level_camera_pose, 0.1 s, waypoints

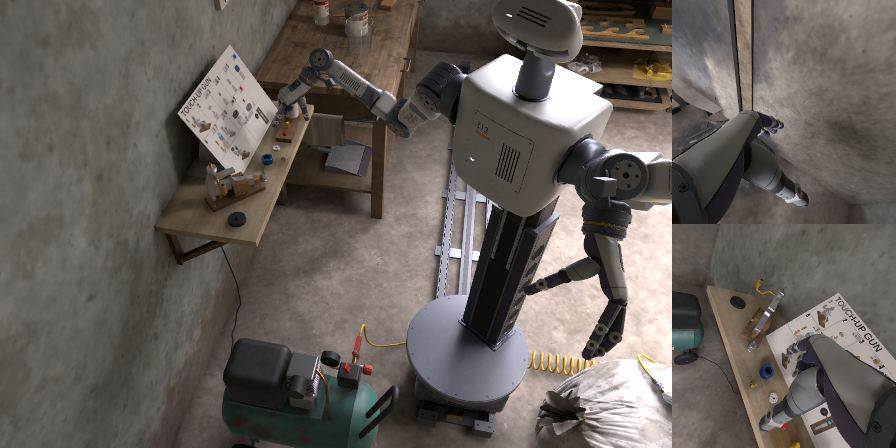R -187 1057 1424, -14 99 -7, -87 -15 -46, 72, tips 15 -12 123, 15 105 124, 6 44 75, -10 40 66, -21 38 60. L 306 677 415, -68 66 -32, -54 -16 83, 96, tips 15 12 123, 21 -106 124, 4 -106 125, -13 -107 122, -28 -104 102. Base. Camera 1215, -3 74 67, 100 3 0
R453764606486599493413485454072t500500500i500500500m500500500r500500500l500500500 L577669354432566468446484583096t500500500i500500500m500500500r500500500l500500500 B500500500

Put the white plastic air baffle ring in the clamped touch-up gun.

R453765607487599493412485455069t500505501i500492501m501500501r500500501 L577671353
